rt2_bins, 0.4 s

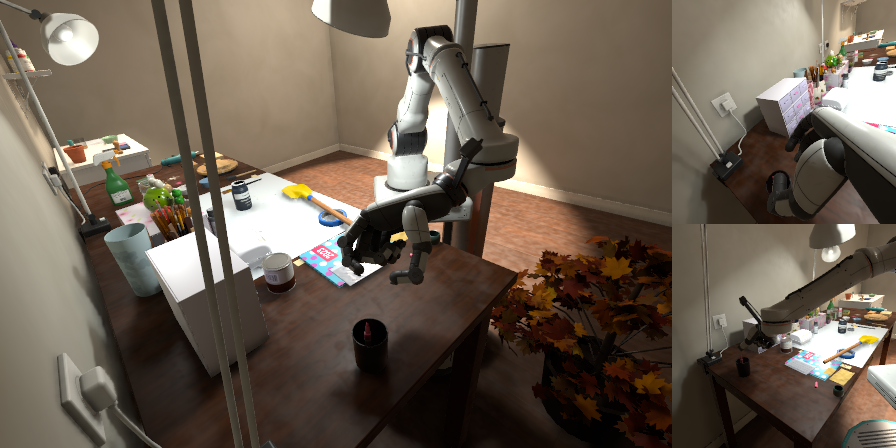R 208 735 160, 31 68 -66, 91 -42 -2, 27, tips 23 33 155, 23 100 156, 9 62 105, -14 57 94, -31 56 84. Camera 214 1148 507, 10 -87 -49, -99 -7 -9

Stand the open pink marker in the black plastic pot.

0 123 117 145 128 128 128 204 128 128 128 128 128 128 128 128 128 128 128 128 128 128 128
